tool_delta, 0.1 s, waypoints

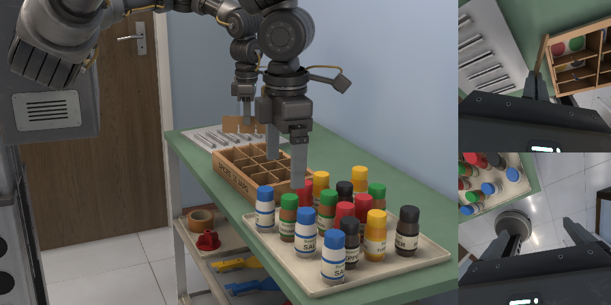R 81 322 762, 0 100 0, 23 0 -97, 110. L 44 473 1472, 0 100 0, -11 0 -99, 2. Base. Camera 1375, -1 36 93, 100 2 0

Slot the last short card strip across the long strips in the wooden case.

R499501502 L508570500500500463498 B500500500
